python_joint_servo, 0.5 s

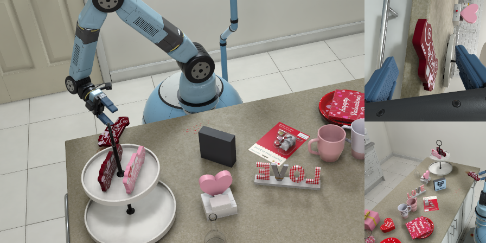R joints 82 32 -12 128 55 89 -85, 320 -384 21, 81 49 -31, 19 28 94, 84. Camera 1947 -305 1321, -76 9 -65, 20 97 -10
arm.servo_j([1.437, 0.563, -0.209, 2.230, 0.965, 1.545, -1.477])
arm.gripper.move(0.084)

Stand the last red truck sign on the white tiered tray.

arm.servo_j([1.526, 0.724, -0.150, 2.201, 0.947, 1.754, -1.462])
